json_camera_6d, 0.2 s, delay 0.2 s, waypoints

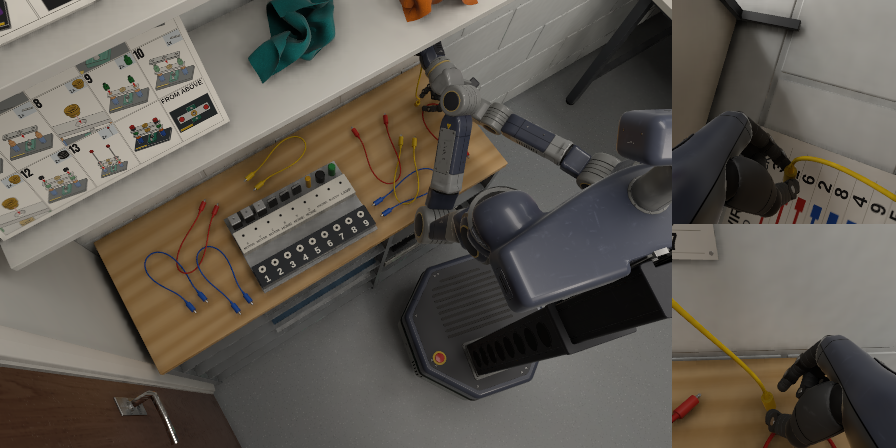R 261 -361 1607, -67 15 72, -17 -98 4, 11, tips 15 28 124, 15 65 125, 6 43 74, -10 40 66, -21 39 60. L 152 -448 1284, -70 -35 62, -14 92 37, 2, tips 15 -36 124, 16 -60 126, 7 -45 63, -10 -43 56, -22 -42 51. Base. Camera 1444, 1 -32 -95
{"right": {"position": [0.261, -0.361, 1.607], "rotation": [-0.719, 0.095, -0.689, -0.172, -0.984, 0.044], "gripper": 0.011, "thumb": [0.015, 0.028, 0.124], "index": [0.015, 0.065, 0.125], "middle": [0.006, 0.043, 0.074], "ring": [-0.010, 0.040, 0.066], "little": [-0.021, 0.039, 0.060]}, "left": {"position": [0.152, -0.448, 1.284], "rotation": [0.704, -0.169, 0.690, -0.138, 0.920, 0.366], "gripper": 0.002, "thumb": [0.015, -0.036, 0.124], "index": [0.016, -0.060, 0.126], "middle": [0.007, -0.045, 0.063], "ring": [-0.010, -0.043, 0.056], "little": [-0.022, -0.042, 0.051]}, "base": [0.000, 0.000, 0.000]}

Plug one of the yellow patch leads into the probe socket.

{"right": {"position": [0.248, -0.358, 1.613], "rotation": [-0.725, 0.116, -0.679, -0.167, -0.986, 0.010], "gripper": 0.011, "thumb": [0.015, 0.027, 0.124], "index": [0.015, 0.065, 0.125], "middle": [0.006, 0.043, 0.074], "ring": [-0.010, 0.040, 0.066], "little": [-0.021, 0.039, 0.060]}, "left": {"position": [0.152, -0.448, 1.284], "rotation": [0.704, -0.169, 0.690, -0.139, 0.920, 0.366], "gripper": 0.000, "thumb": [0.016, -0.045, 0.122], "index": [0.017, -0.050, 0.123], "middle": [0.006, -0.045, 0.063], "ring": [-0.010, -0.043, 0.056], "little": [-0.022, -0.042, 0.052]}, "base": [0.000, 0.000, 0.000]}
